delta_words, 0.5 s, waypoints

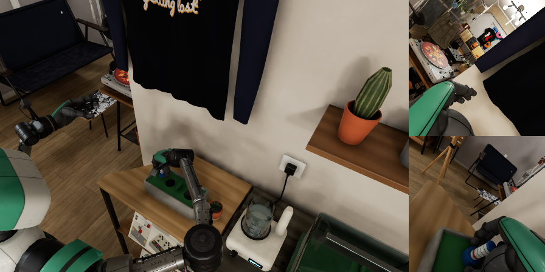R -129 897 706, -3 100 6, -65 -6 76, 35, tips 15 22 124, 23 72 125, 6 72 125, -10 40 66, -22 40 59. L -371 648 795, 98 -1 19, 19 -9 -98, 96, tips 15 12 123, 21 -106 124, 4 -106 125, -13 -107 122, -28 -104 102. Base. Camera 989, 3 70 71, 100 -4 0

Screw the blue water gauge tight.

R right 1 down 1 away 1 ccw 52 tipleft 1 open 1t500500500i500500500m500500499r500500500l500500500 L away 1 B500500500
